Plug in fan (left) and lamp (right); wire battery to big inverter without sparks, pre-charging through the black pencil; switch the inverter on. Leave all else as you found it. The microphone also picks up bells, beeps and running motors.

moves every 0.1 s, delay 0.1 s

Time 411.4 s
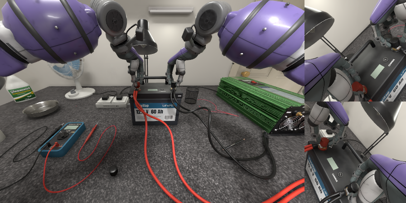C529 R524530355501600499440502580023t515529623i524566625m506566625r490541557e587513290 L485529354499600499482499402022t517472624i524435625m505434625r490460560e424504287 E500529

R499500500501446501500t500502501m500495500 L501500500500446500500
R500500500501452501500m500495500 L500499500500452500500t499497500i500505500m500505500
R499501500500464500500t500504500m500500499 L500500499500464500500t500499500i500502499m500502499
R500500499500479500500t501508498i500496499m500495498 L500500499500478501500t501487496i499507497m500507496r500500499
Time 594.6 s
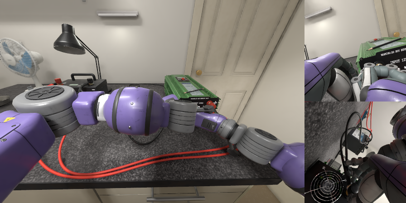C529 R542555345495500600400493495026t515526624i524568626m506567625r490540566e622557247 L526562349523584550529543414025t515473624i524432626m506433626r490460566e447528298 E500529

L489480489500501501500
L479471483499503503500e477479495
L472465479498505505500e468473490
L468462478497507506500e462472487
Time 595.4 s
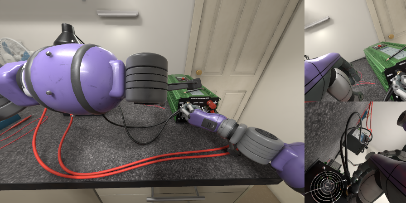C529 R542555345495500600400493495026t515526624i523567626m506567625r490540566e622557247 L508538335519589542512540409024t515472624i524434625m506433626r490460566e425513290 E500529

L493493496
hold
hold
hold
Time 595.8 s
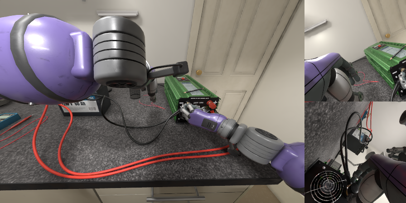C529 R542555345495500600400493495026t515526624i523567626m506567625r490540566e622557247 L502533332517590539506539408024t515472624i524434625m506433626r490460566e420510287 E500529

hold
hold
R500499500500500495500
R499498500500500488500
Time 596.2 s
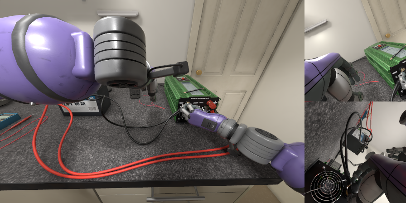C529 R542555345495500600400494495026t515526624i523567626m506567625r490540566e622557247 L502533332517590539506539408024t515472624i524434625m506433626r490460566e420510287 E500529

R500498500501501480500e505471508
R501499500501501474500
R501501500500500470500e501473511
R501501500500500464500
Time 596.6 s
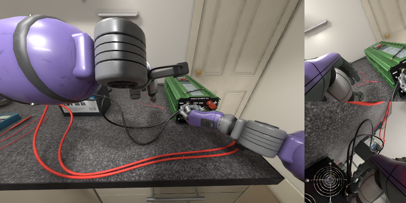C529 R542554345496499600403525497026t515526624i523568626m506567625r490540566e624546250 L502533332517590540506539408024t515472624i524434625m506433626r490460566e420510287 E500529

R500501500501500457500i500499499e492484522
R500500500501500453500
R499500500500499450500
R499499500501500450500
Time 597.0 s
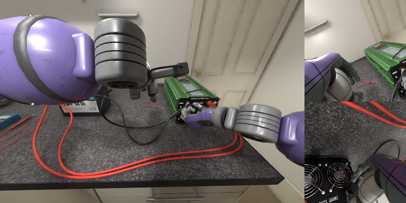C529 R542555345495500600444583498026t515526624i523567625m506567625r490540566e619537262 L502534332517590539506539408024t515472624i524434625m506433626r490460566e420510287 E500529

R499499500501500450500
R500499501501501451500
R500499501502501451500t500501500i500501501m500499500e469484537
R500499501502500451500t500505500i500497501m500495500
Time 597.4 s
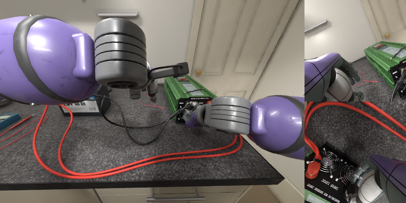C529 R542555345495500600505600500026t515526624i523567625m506567625r490540566e611534274 L502534332517590539506539408024t515472624i524434625m506433626r490460566e420510287 E500529

R499499501502500452500i500496500
R499499501502501462500t499505500i500494500m500495500
R499500501501501475500t500506498i500497499m500498499
R499500500501501489500t501518494i499492497m500493496r500501498
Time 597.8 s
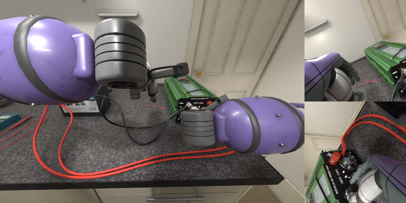C529 R542555345494500600562579504018t516530625i523563626m506562626r490540566e598528285 L502534332517590539506539408024t515472624i524434625m506433626r490460566e420510287 E500529

Rt502529487i498487494m500487493r500500497
R500500500500500499500t502532486i498486495m499486493r500500497
Rt502532486i498485495m499484493r500500497
Rr500500497
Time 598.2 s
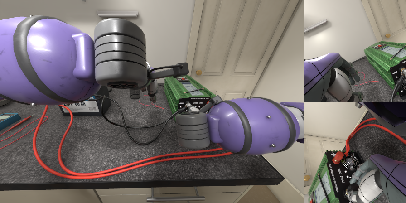C529 R542554345495500600567574504014t517533624i524561625m505562625r490540563e596527287 L502534332517590539506539408024t515472624i524434625m506433626r490460566e420510287 E500529

R500501500500500501500t502530487m500485493r500500497
R500501501500500506500t501526489i498489496m500487494r500500497 L493496498499502501500
R500501502500500514500t500518493i498493497m500491496r500501497 L482492496499503502500
R500501503499500529500m500492496r500501497 L470487494498505504500
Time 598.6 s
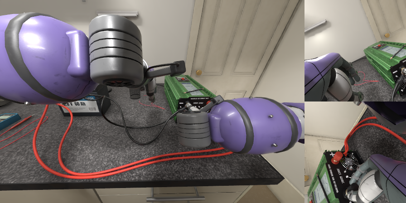C529 R542555345495500600562578503014t516532624i524560625m506561625r490540559e596528287 L500532331517591539504538408024t515472624i524434625m506433626r490460566e419510286 E500529

R500501503499500545500t500520493i498492497m500491496e530510475 L461483492497507505500e463496473
R500501502498500554500t501525491i498490497m500489496r500501498 L456481490497508506500
R500501502498499557500t502532486i498487495m500486493 L454481489497508506500
R499500502499499557500i498486495r500502499 L455486490496508506500
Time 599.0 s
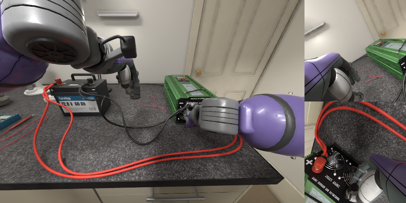C529 R542555346496500600503600500014t516532624i523561625m506561625r490542556e607532278 L483525327514593534492535407024t515472624i524434625m506433626r490460566e404509276 E500529

R499500502499500558500t502532486m499485493 L453488491496508507500
R499500502498500558500 L451491490497508507500
R500500502499499558500t502531487 L451494489497508507500e474509464
R499499502499499552500t503530488i498488496m500486494 L455496491497507506500
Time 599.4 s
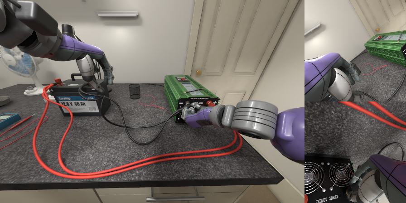C529 R542555346496500600428569497014t516532624i524560624m506561624r490543555e620539261 L463521322509596528478529407024t515472624i524434625m506433626r490460566e391513262 E500529

R499499502499499544500t503528488 L462497493497506505500
R499499502500500540500t502524491i498490496m500488495e501525485 L465497493497505505500
R499499501500500530500t500510497i499496498m499495498 L465498492497505505500
R499499500500499519500t499500500i499500500m499500500 L463497492498506505500
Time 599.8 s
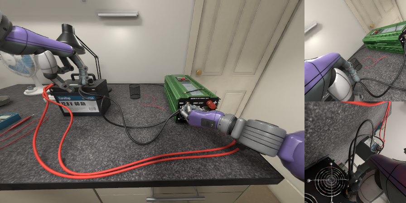C529 R542555346495500600401514496014t516532624i524560625m507562625r490543555e623548250 L447519317504597523468523408024t515472624i524434625m506433626r490460566e384517249 E500529

R499499499500499505500t500499500i500501500m499501500 L467497493498506504500
R499499500501500490500t500499500i500502500m500502500 L474498494498504504500
R500499500501501478500t500499500i500502500m500502500e503473509 L484499497
R501499500501501470500t499499499i500503500m500502500 L494500499499501501500
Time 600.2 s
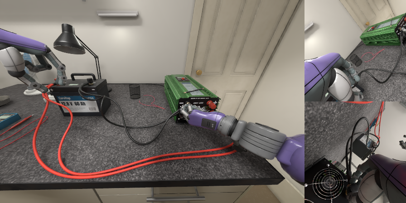C529 R542554345495500600402520496020t516529624i524563625m506564625r490543555e624547250 L434518314500598521460519410024t515472624i524434625m506433626r490460566e381520241 E500529

R500500500501500466500e498479514
R500501500501500459500
R499501499500500451500t500499500
R500500500501500445500m500501500r500498504
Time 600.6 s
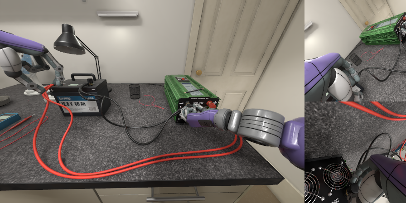C529 R542555345495499600423564497022t515528623i524565625m506565625r490543555e622541255 L434518314500598520460518410024t515472624i524434625m506433626r490460566e381520241 E500529

R500500500501500444500r500499505
R500499500501500444500t500500501i500501501r500499505
R500498500502500443500t499499501i500502501r500498507
R499499501502501444500t499504500i500496500m501496500r500498506
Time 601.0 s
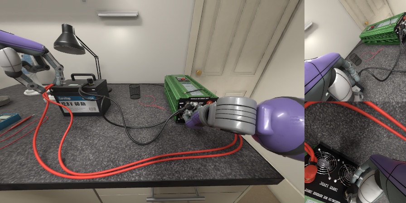C529 R542555345494500600495600500024t515527624i524566625m506566625r490542561e613535271 L434518314499598520460518410024t515472624i524434625m506433626r490460566e381520241 E500529

R499499501502501445500t500505500i500494500e462484537
R499499501502501456500t500503500m500496500
R499499501502501473500t500505499i499499500m500500499
R500500501501501492500t501518494i498494497m499494497r500500498
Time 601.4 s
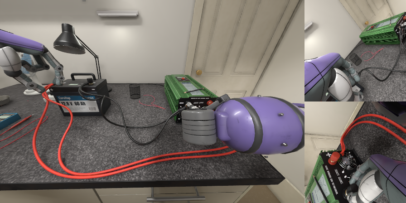C529 R542554345494500600564577504018t516529625i524562626m506562625r490540566e597528286 L434518314500598520460518410024t515472624i524434625m506433626r490460566e381520241 E500529

R500500501500501508500t502529488i497487494m499488494r500500497
R500501500499500526500t503531486i498485493m499486493r500500497
R500501500499500544500t503531486i498484494m500485493r500500497
R500502500498500554500r500500497e537514466
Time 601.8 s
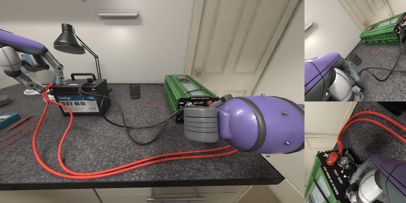C529 R542554345495500600544590502014t516532623i524561624m505562624r490540563e600529284 L434518314500598520460518410024t515472624i524434625m506433626r490460566e381520241 E500529

R500501500498500557500r500500497
R500501500498499558500t503531486i497486494r500500497
R499501500499499557500t504530487i497487495m499485494r500501497
R499501500499500558500t504528488m499486494
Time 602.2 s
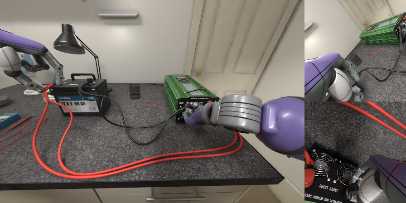C529 R542554345495500600463593498014t514532624i524560624m506562624r490540559e614536269 L434518314500598520460518410024t515472624i524434625m506433626r490460566e381520241 E500529

R499500500499500556500t504527489i497488496r500501498
R499500500499499552500t503526490i498489496m500488495r500501498
R499499500499499544500t503525490
R499499500500499540500t502521492i498490496m500490496r500501499e502523483
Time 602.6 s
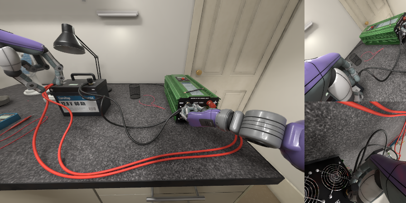C529 R542555345495501600406533495014t515532624i524560625m506562625r490542556e623545251 L434518314500598520460518410024t515472624i524434625m506433626r490460566e381520241 E500529

R499499500500500530500t501510497i499496498m499495498
R499499500500500520500t499500500i499500500m499500500r500499501
R499499500500500506500t500499500i500501500m500501500r500499501
R499499500501500491500t500499500i500502500m500502500
